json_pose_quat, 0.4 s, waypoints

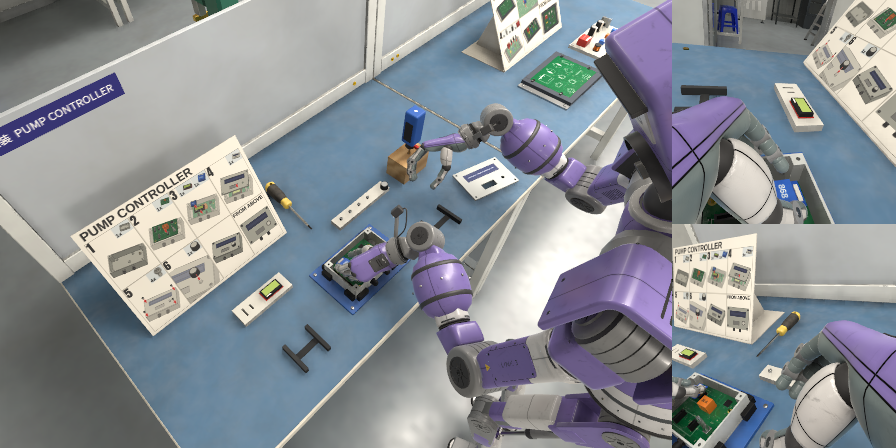R 483 -149 162, -6 70 -71, 100 9 0, 40, tips 15 19 124, 21 74 125, 4 74 125, -12 75 122. L 547 105 54, 68 -11 -73, -17 -99 -1, 18, tips 16 -23 124, 15 -70 125, 7 -43 73, -10 -40 66. Base. Camera 214 596 1006, 35 -48 -80, -82 -57 -2
{"right": {"position": [0.483, -0.149, 0.162], "rotation": [0.281, -0.624, -0.682, -0.258], "gripper": 0.040, "thumb": [0.015, 0.019, 0.124], "index": [0.021, 0.074, 0.125], "middle": [0.004, 0.074, 0.125], "ring": [-0.012, 0.075, 0.122]}, "left": {"position": [0.547, 0.105, 0.054], "rotation": [0.028, 0.925, -0.079, 0.370], "gripper": 0.018, "thumb": [0.016, -0.023, 0.124], "index": [0.015, -0.070, 0.125], "middle": [0.007, -0.043, 0.073], "ring": [-0.010, -0.040, 0.066]}, "base": [0.000, 0.000, 0.000]}

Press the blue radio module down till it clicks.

{"right": {"index": [0.021, 0.075, 0.125]}, "left": {"position": [0.547, 0.105, 0.063], "rotation": [0.022, 0.922, -0.072, 0.380], "thumb": [0.015, -0.023, 0.124], "middle": [0.006, -0.044, 0.074]}}
